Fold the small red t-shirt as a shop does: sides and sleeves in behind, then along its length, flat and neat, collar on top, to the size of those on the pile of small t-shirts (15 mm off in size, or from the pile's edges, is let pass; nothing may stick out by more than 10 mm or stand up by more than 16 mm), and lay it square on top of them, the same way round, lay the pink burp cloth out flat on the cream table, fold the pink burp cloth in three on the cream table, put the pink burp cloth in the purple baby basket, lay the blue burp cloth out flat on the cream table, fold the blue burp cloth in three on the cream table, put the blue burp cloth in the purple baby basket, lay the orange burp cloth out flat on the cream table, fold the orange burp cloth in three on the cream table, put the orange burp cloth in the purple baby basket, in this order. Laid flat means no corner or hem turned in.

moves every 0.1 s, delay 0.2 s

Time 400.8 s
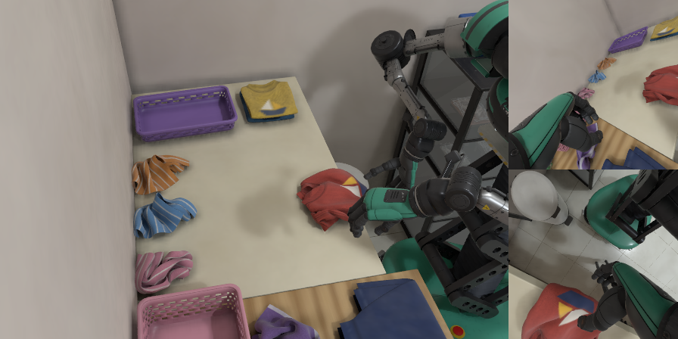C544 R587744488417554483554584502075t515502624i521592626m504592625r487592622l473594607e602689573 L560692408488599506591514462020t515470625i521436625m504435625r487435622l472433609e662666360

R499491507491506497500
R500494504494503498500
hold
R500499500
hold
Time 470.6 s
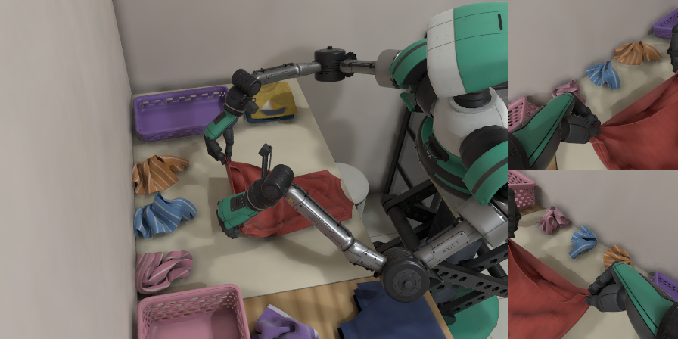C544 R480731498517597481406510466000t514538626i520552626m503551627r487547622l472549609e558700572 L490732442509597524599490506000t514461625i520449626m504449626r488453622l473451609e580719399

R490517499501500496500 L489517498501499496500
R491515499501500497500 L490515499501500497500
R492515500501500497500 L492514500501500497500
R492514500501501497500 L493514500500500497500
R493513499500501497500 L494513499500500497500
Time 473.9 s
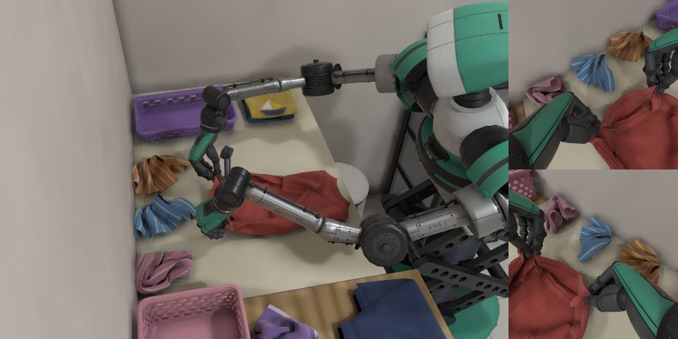C544 R475737487541590482412533465000t514538626i520552626m503551627r487547622l472549609e547699551 L481738449531589533594466503000t514461625i520449626m504449626r488453622l473451609e569705411

R501508495 L499507504501500500500
R501508496499500500500 L499507503
R501508497499500500500 L499507502501501500500
R500508497 L499507502
L499504501501500500500
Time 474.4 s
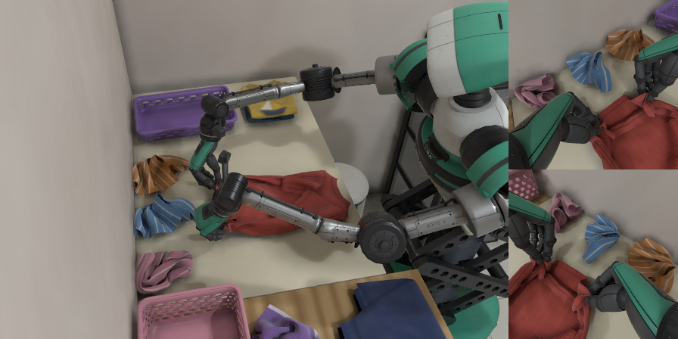C544 R475742483543588480413534464000t514538626i520552626m503551627r487547622l472549609e547701548 L480742451532588535594465502000t514461625i520449626m504449626r488453622l473451609e569705413

hold
hold
hold
hold
hold
hold
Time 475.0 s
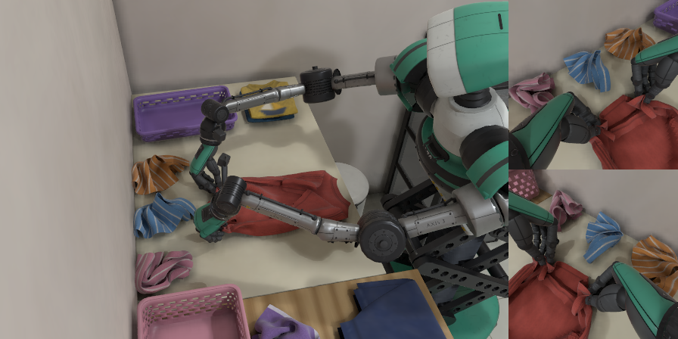C544 R475744482543588480413534464000t514538626i520552626m503551627r487547622l472549609e547702547 L480745452532587536594465501000t514461625i520449626m504449626r488453622l473451609e569706413

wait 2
R499500504 L501500498499500501500
R498500507501500501500 L501500495
R497500509501500502500 L500501493498500501500
R497501510501500503500 L500501492498499502500
R497501511502501503500 L500501491497499502500
R496501512502501503500 L500501490497500502500
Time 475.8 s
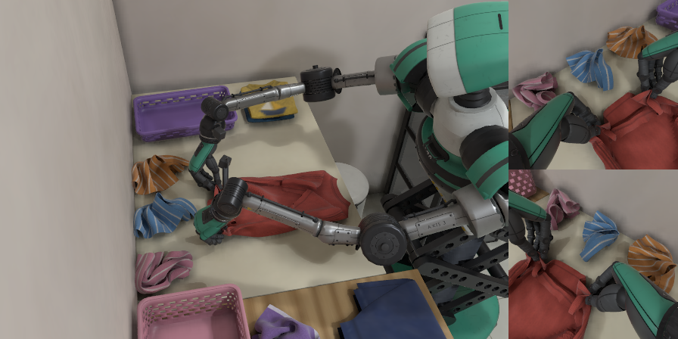C544 R474745485542589481413533464000t514538626i520552626m503551627r487547622l472549609e547702549 L480745450531589534594467502000t514461625i520449626m504449626r488453622l473451609e569706412

R496501511 L500500490497500502500
R496501510501500502500 L500501492
R497500509502500502500 L500501493498499501500
R497500508502500502500m501492496 L500501494t505469485
R498500505t502517494i500492497m501496497r500503500l500503500 L500500496499500501500t504477490i499512495m500505497r500497500l499497501
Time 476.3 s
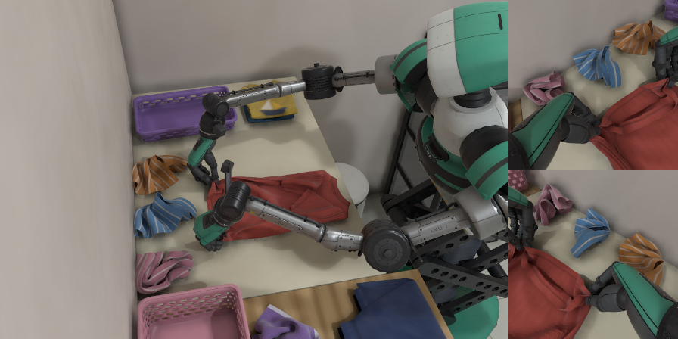C544 R472745491537591483411530466000t514538626i520552626m503551627r487547622l472549609e548702552 L480746445528591531595470504000t514461625i520449626m504449626r488453622l473451609e571708409

R499499502t501510497i501496498m501498498r500504500 L500499498t502488496i500504498m500502498r500496500l500496501
Rt501499499i501505500m501506499r501505498l500510501 L499498499t502502499i501494499m500493499r500493500l500490500
R500498500t501503499i500499499m501500499r500504500l500504500 Lt502499499i501499499m500498499r500496500l500496500
Rt500497499i500504499m501505499r500508500l500506500 L500498501t502505499i501494499m500493500r500492500l500495500
R499496500t500499499i500501499m500501500r500504501l501501499 L500496500t501504500m500497500r500495500l500497500
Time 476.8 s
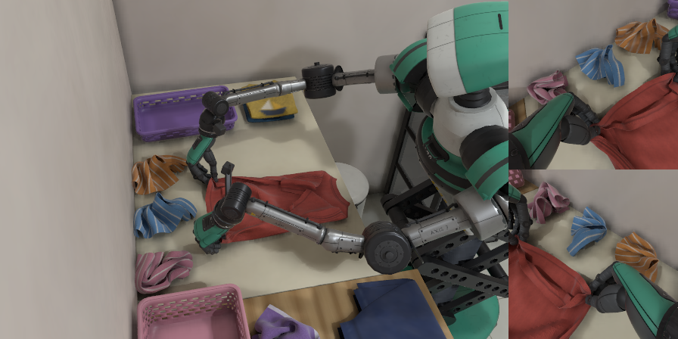C544 R471745493536592484411529466001t515539625i521555626m504554626r488551621l472556610e548701552 L479746443526592529596471505000t514461624i521446625m504445625r488447622l473444609e571709408

R496488504t500493498i500508499m500507500r500508500l500506500 L498487495t501509500i500490500m500492500r500492500l501493500
R494479507500500501500t500498500i500502500m500502500r500502500l500502500 L497479490t500504500i500496500m500497500r500496500l500495500
R495477509500498503500t500493500i500506500m500506499r500507500l500507500 L499478488499502502500t499507500i499494500m500493500r500492500l500492500
R498482510501495504500t500496501i500503501m500504500r500504500 L502482490497505503500t499503500i500498500m500497500r500496500l500495500
R500485510501493505500t500491500i500508500m500509500r500509500l500508500 L505485491496508505500t500508500i500493500m500492500r500492500l500491500
